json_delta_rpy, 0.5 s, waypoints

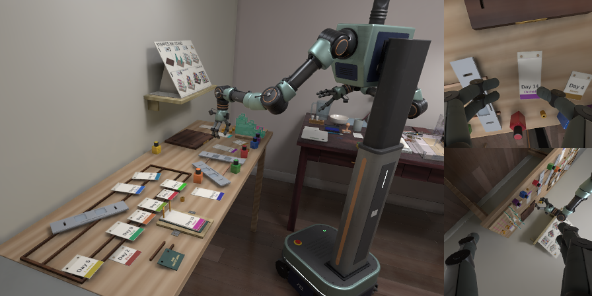R 331 -74 252, 36 79 -50, -34 61 72, 126, tips 0 -75 146, 12 74 147, -12 74 147. L 467 503 83, 0 0 -100, 40 -91 0, 57, tips 0 37 135, 12 -36 136, -12 -37 137. Base. Camera -761 1262 615, 78 -49 -39, -51 -86 5

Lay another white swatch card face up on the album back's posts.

{"right": {"position": {"x": -0.1, "y": -0.2, "z": 0.0}, "thumb": {"thumb_x": 0.0, "thumb_y": 0.1, "thumb_z": 0.0}, "index": {"index_x": 0.0, "index_y": -0.1, "index_z": 0.0}, "middle": {"middle_x": 0.0, "middle_y": -0.1, "middle_z": 0.0}}, "left": {"position": {"x": 11.3, "y": -28.6, "z": -57.7}, "rotation": {"roll": -0.4, "pitch": 0.0, "yaw": 6.2}, "thumb": {"thumb_x": 0.0, "thumb_y": -0.4, "thumb_z": -0.2}, "index": {"index_x": 0.0, "index_y": 0.5, "index_z": 0.0}, "middle": {"middle_x": 0.0, "middle_y": -0.2, "middle_z": -0.3}}}
